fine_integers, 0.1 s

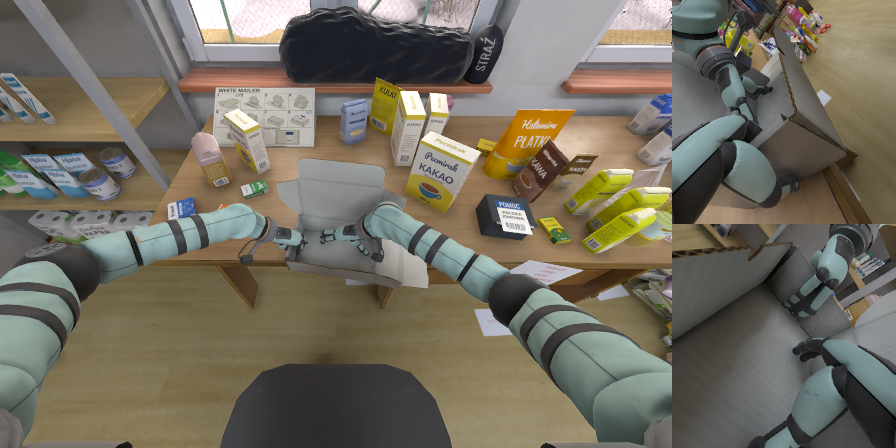R 503 -22 761, 9 0 -100, 28 96 2, 81, tips 18 -29 91, 18 105 94, 4 107 94. L 482 116 777, 12 -5 -99, -13 99 -6, 3, tips 8 -28 102, 18 -41 105, 1 -47 105. Base. Head 0 48. Camera 115 1 1396, 60 0 -80, 0 -100 0
50292,-2204,76075,4277,30190,174,8060,1805,-2926,9140,1842,10497,9388,356,10658,9404,48155,11605,77663,-2029,30187,-819,323,796,-2836,10233,1774,-4140,10474,55,-4698,10539,0,0,0,23,8390

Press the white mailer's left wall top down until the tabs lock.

50823,-2265,75221,3536,30296,139,8060,1235,-2396,9471,1777,10297,9488,321,10560,9507,47843,11655,77260,-2697,30214,-703,0,1761,-6136,8488,1545,-1801,8965,391,-3279,9743,7,4,4,30,8390
